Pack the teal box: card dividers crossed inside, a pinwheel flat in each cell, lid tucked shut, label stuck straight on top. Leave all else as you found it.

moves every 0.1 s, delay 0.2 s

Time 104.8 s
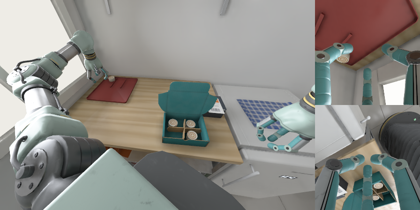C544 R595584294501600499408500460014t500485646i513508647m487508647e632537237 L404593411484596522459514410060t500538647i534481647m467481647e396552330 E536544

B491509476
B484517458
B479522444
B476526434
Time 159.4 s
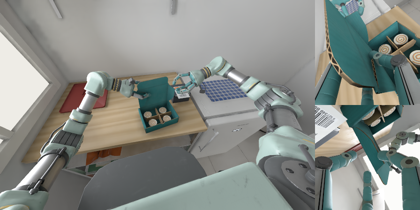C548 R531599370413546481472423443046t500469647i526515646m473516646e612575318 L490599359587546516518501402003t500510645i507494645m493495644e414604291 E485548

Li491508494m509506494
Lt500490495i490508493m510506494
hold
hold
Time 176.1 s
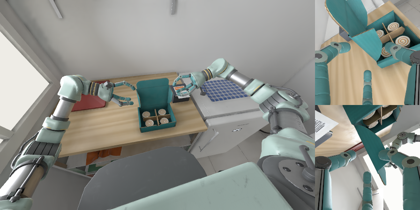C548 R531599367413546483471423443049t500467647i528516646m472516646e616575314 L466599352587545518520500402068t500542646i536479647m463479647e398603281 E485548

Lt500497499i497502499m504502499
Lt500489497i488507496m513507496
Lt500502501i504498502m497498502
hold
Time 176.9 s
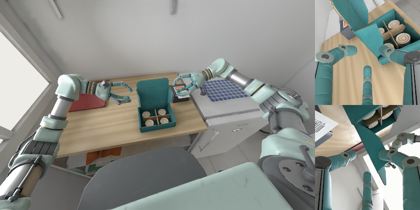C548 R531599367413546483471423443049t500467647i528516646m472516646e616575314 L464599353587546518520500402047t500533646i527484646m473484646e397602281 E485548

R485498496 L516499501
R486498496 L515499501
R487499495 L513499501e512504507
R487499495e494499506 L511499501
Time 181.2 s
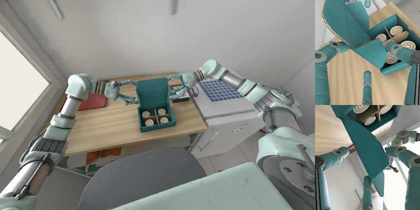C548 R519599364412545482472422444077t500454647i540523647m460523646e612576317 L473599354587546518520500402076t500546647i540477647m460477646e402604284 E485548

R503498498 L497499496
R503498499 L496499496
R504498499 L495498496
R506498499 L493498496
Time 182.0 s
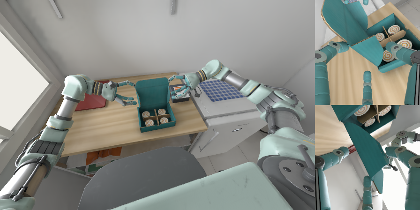C548 R522599363412545482472422444077t500454647i540523647m460523646e614576315 L471599352587546518520500402076t500546647i540477647m460477646e400604282 E485548

R521501499499501497500t500512500i490494500m510494500 L478493493504501501500t500488500i490506500m510506501e491497495
R521504494497503495500t500512500i490494500m510494500 L479486491509504503500t500488500i489506500m510506500e491495496
R517510482492506490500t500513500i490494500m510494500 L489473491518508506500t500499499i498501499m502501499
R511516471488509485500i493496500m507496500 L501462492527511508500t500492498i490506497m510506497
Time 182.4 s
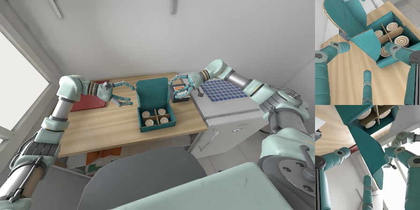C548 R528599364413546482471423444069t500458647i537521647m464521647e616575314 L465599351587546518520501402068t500542647i537479647m463479647e397603280 E485548

R504521460485512481500t500507498i491495498m508495498 L514454496533514511500t500496500i496502500m503502500
R499525456485514478500t500503500i497498500m502499500 L524452501536515512500t500493499i492505498m508505498
R493525455485516477500t500505499i495497499m505497499 L531453506536515513500t500486496i483510494m517510494e524480532
R489524459486516478500t500512496i487492494m514492494 L536457511535514513500t500498500i497502500m503502500e531481534
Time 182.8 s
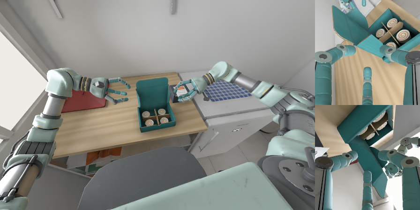C548 R532604357419556484455422456044t500471646i526515646m474515646e622572309 L464589349585548521508527404047t500532646i527484646m473484645e396600281 E485548

R487520467489514482500t500502499i497498499m503499499 L540462513532513514500t500504502i506497503m495497503e536480535
R488515477492511487500t500507498i491495497m509495497 L544466514530512514500i510494504m490494504
R491508487t500494503i506504504m493504504 L547471513529511515500
R495502494498503496500 L550474511528511515500
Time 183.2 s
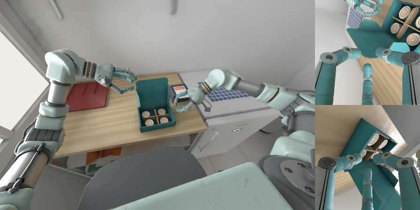C548 R530614343432573487431431478023t500480644i516509643m484509643e624570306 L475574353582551527486562423035t500528645i521488645m479488645e404593292 E485548

Ri507504503 L551479508526510515500e543483525
L549482504524509514500i501500500e543486521
R499499498t500499500 L541487501519506512500e536491515
L530491499514504509500
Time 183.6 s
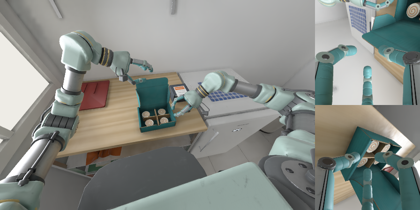C548 R528616340437577488425436485035t500475647i521512647m478513646e623570307 L491566358576556534465579450046t500532647i527484647m473484647e417586302 E485548

L516495498508502505500
hold
hold
hold
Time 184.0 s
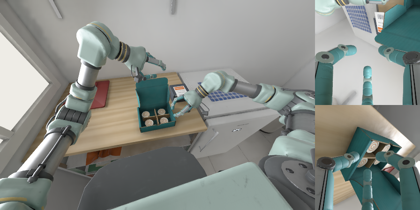C548 R528616340437577488425436485037t500474647i523513647m477513647e623570307 L503563359572558540452582467047t500532647i528484647m473484647e426583306 E485548

hold
hold
R500501499 L500501499
R501504500 L500504500
R502509502500499500500 L501509502500499500500
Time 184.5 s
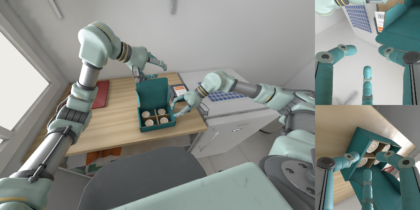C548 R528616340437577488425436485037t500474647i523513647m477513647e623570307 L503563358571558540452582468047t500532647i528484647m473484647e427583306 E485548

R502511503 L501513502
R501512502 L501517502
R500510501500499500500 L501519500
R500509499 L500520499
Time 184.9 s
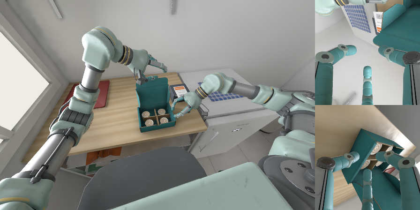C548 R529619341437577487425436484037t500474647i523513647m477513647e623571307 L504566360571558540452582468047t500532647i528484647m473484647e428585306 E485548

R500507499 L500519498e506519494
R500506499 L499519499e506519493
L499519498e506519493
R499503499 L499519499
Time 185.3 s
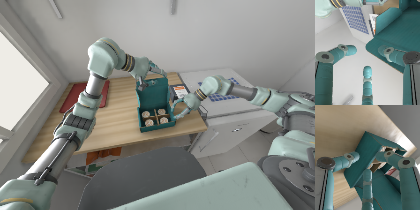C548 R529622341437576486425435484037t500474647i523514647m477514647e623572308 L504573360571558540452582467047t500532647i528484647m473484647e428590304 E485548

Rm500498500 L499519499
Ri500497500 L499515499
Rm500497500 L499511499
Ri500496500 L498506498503502502500
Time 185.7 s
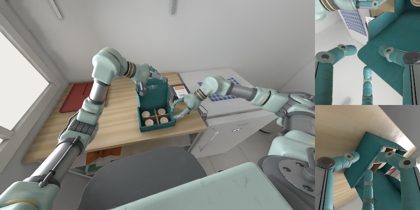C548 R529623342437576486426435484038t500474647i523515647m477515647e622572308 L504580360571557540452582468047t500532647i528484647m473484647e429596301 E485548

Rm499496500 L498503498506505504500
L497502497512509507500
Ri500496500m499496500 L496503496516513509500
Ri500495500m499496500 L495504495520515511500e501507496
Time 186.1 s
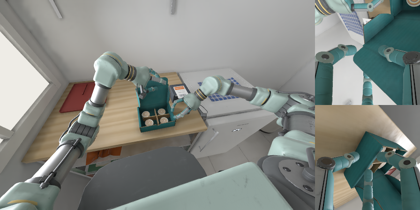C548 R529623342436576486426435484038t500474647i523515647m477515647e622572308 L504582360571558541449582472047t500532647i528484647m473484647e429599300 E485548

Rm499495500 L495504494522515513500e501509495
L496503493523513514500e502510494
L498504492523510514500
Ri499495500 L499504492524508513500
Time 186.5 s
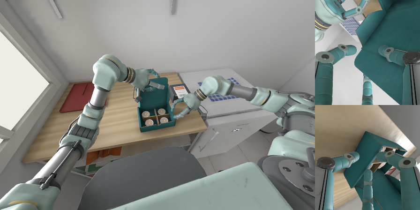C548 R529622342436576486426435484038t500474647i523514647m478514647e622572308 L503584359570558542437577500047t500532647i528484647m473484647e429601299 E485548

L499505492524505512500
Rm499495500 L499507492524503511500
L499508492524501510500t500502500m506499499e509528481
Ri500495499 L500510493524500508500t500504501m509499499e512533477
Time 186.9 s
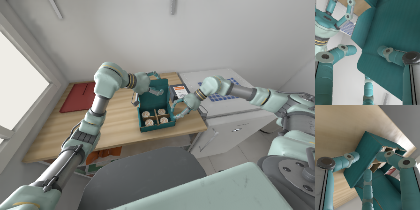C548 R529623342436576486426435484037t500474647i523514647m477514647e622573308 L502586357566555552427564525049t500530646i528484647m467485647e429606296 E485548

L501511494524499506500m511500498e515537472
Ri500495499 L501513496523498504500t500507502m514501498
L501515497521497502500t500509502m515501497
Rm499495500 L501517498518497501500t500510503m517501497
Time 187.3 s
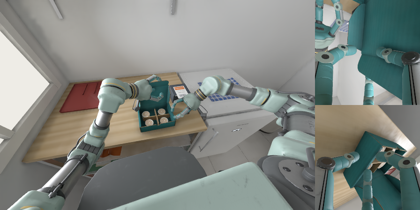C548 R529623342436576486426435484037t500474647i523514646m477513647e622573308 L502588355561544566422548540049t500526645i528484647m463484648e432615290 E485548

Ri500495500 L501518499515496500500t500511503m519501496
L502518500511496498500t500511503m520502496
L502519500507495496500t500510502m519503496
L502518501503496495500t500509502m518504496
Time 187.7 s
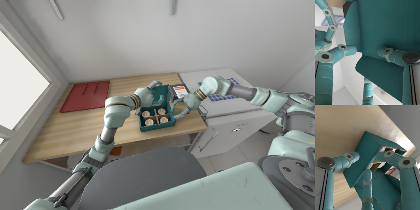C548 R529622343436576487426435484037t500474647i523513646m477513647e622573309 L503592355558529576420539546050t500530646i528484647m467481647e436627279 E485548

L501517501499496495500m515504496
L501514502497497495500t500506501m514504496
L500511502496498496500m512504496
L500508502497499497500m512505496
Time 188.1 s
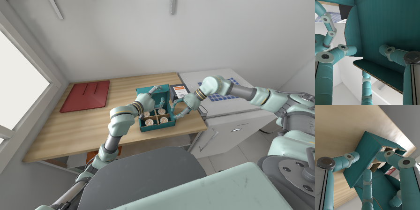C548 R529622343436576486426435484037t500474647i523513647m477513647e622573309 L503597355556523580420541544048t500534647i528484647m474482647e439633270 E485548

Rm498496500 Lt500504501m511505496
Lm510506497
Lt500502501
Lt500501500m509507497
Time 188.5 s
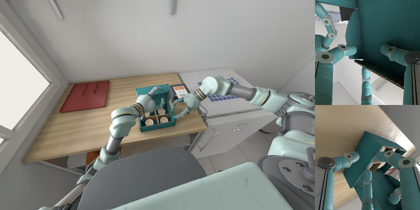C548 R529622343436576486426435484037t500474647i523513647m477513647e622573309 L504598355555522580421544542049t500536647i528484647m475482646e441634268 E485548

hold
L499502500t500499500m508507497
L499500499m508508497
L499497497498501500500t500497500
L499493495497501500500e502497505
L497491491m506508497
L495490487t500499499m505507497
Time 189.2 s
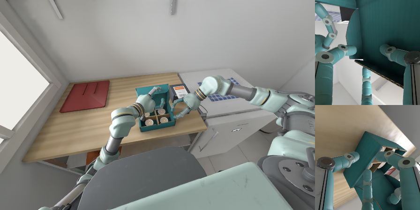C548 R529622342436576486426435484037t500474647i523513647m477513646e622573309 L504598354556523580421544542048t500534647i528484647m475483646e441634268 E485548

L492490482498500499500m503506498
L489490476m502504499
L487488472498501499500i501499500m500502499
Ri501495500 L486484471498502499500m499501499
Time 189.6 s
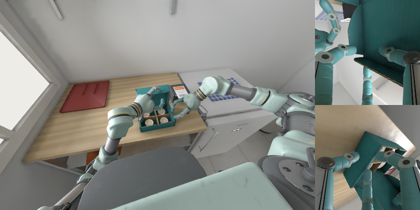C548 R529623342436576486426435484037t500474647i523513647m477513646e622573308 L502595351556524579421545542044t500532647i528484647m477487645e440634269 E485548

L487478476496503497500m498499500
L490473484494504496500m497498501e487485522
L492469492492506494500m496496502e485477531
L493468499490507493500m496496502e482471535
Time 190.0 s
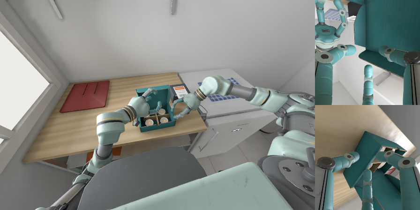C548 R529623342436576486426435484037t500474647i523513647m477513646e622573308 L498591342558526578423547542045t500532646i528483647m476489644e436633269 E485548

L492467503488508493500e477466536
Rm498497500 L491469507487509492500e474463534
L489471511485509492500e474463530
L488476515484509491500m500499500
